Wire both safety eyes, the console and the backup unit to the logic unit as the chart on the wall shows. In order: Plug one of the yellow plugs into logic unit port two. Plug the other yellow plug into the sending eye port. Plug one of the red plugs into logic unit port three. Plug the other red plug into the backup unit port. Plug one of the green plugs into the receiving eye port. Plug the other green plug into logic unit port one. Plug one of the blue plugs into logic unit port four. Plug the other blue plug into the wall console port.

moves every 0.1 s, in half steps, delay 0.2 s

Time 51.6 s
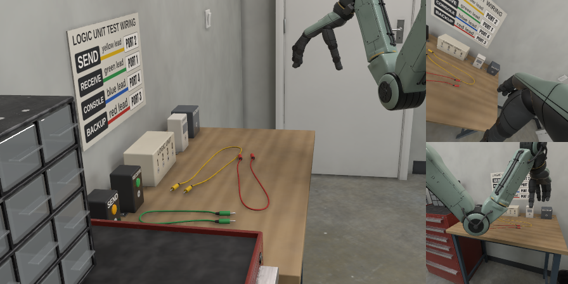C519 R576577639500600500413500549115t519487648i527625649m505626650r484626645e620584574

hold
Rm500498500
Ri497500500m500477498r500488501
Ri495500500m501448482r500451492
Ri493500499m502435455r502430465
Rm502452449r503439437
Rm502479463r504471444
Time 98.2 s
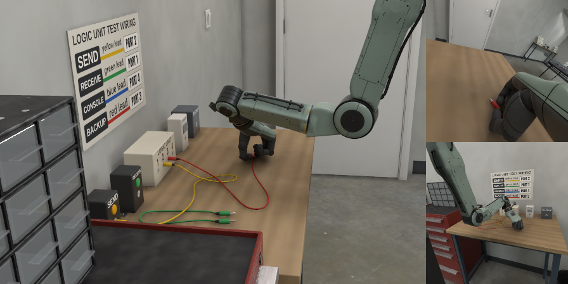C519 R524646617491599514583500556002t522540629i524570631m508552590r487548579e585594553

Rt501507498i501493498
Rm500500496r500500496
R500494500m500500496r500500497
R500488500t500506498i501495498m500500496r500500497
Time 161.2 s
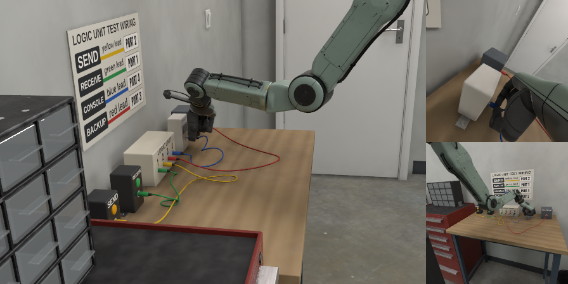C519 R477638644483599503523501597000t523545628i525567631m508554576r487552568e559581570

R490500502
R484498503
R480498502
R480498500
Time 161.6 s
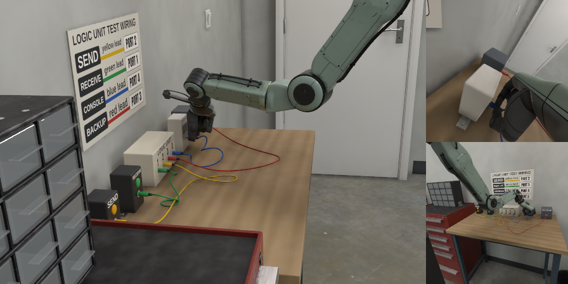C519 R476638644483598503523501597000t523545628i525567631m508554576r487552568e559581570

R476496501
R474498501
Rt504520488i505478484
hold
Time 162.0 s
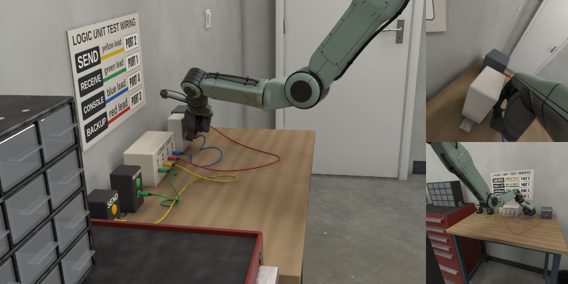C519 R474638645483599504524501597000t521545628i525568631m508554576r487552568e556578571

R492498502
R500498502
R504500499t504521487i505478485
R504500499
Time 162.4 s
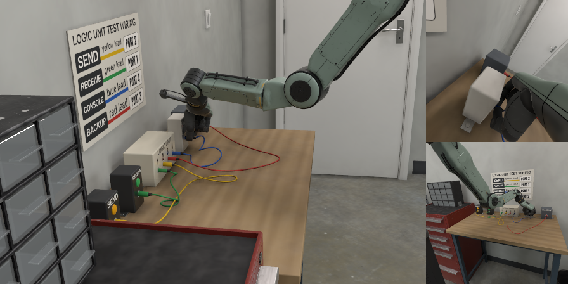C519 R474638645483598504524501597000t521545628i524567631m508554576r487552568e557579571

R504500499
hold
hold
R502500498t501511494i502488493
R500500500t500501500i500499500
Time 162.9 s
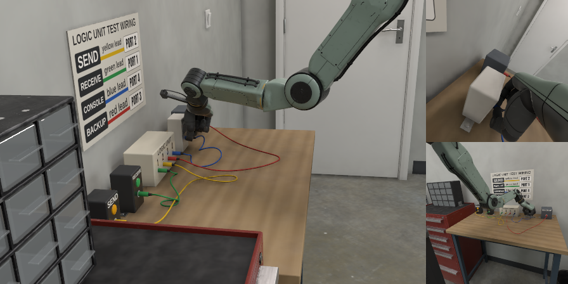C519 R475638645483598504523501597000t522545628i525567631m508554576r487552568e557579571

R500500500t500499500i500501500
hold
Rt500499499
R502500500t500499500i500501500
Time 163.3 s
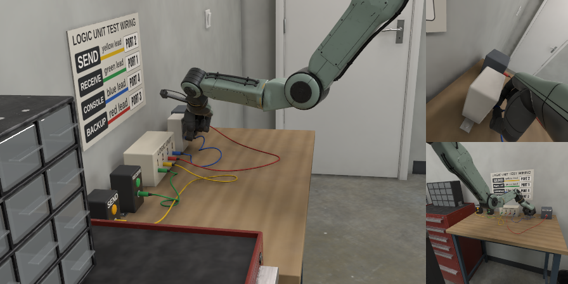C519 R475638645483598504523501597000t522543628i524569632m508554576r487552568e557579571

R516492497t500495500i499504500
R531484494i499505499
R543476490t500497500m500499503r500499503
R553470488t501500500m500498508r500497507
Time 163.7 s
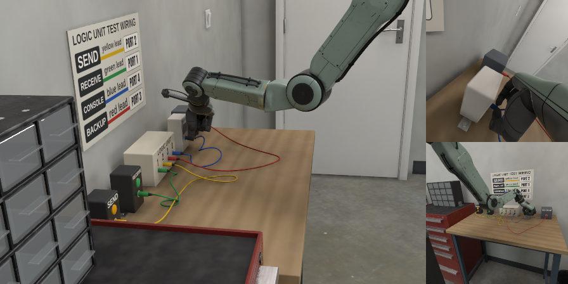C519 R477637644483598503523501597003t522540628i524571631m508554576r487552568e558580570

R562462486t500501500i500499500m500498509r500497508
R569454487i500499500m500499508r500498508
R573446486m500500503
R572440484500500498500m500500503r500500503
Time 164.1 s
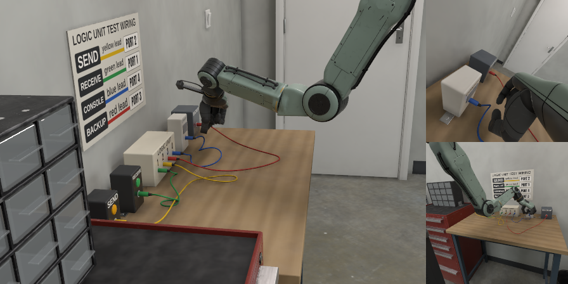C519 R489629641483598504523500597005t522539628i524574631m508552584r487549575e568586566

R570438484m500500503r500500502
R567440487
R559446489m500501502
R549454491
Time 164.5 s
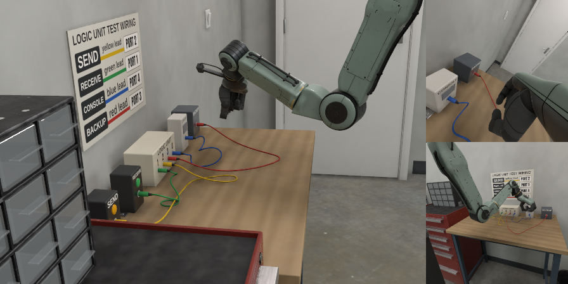C519 R505616638482598504523500597004t522540628i524573631m508552588r487548579e579591562

R539464492
R529474494
R516486497
hold
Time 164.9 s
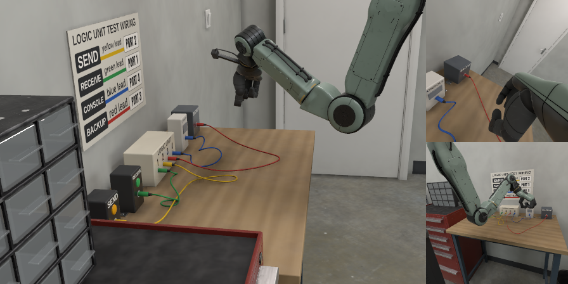C519 R515606636483598504523500597004t522540628i524573631m508552590r487548580e584593560

hold
hold
hold
hold
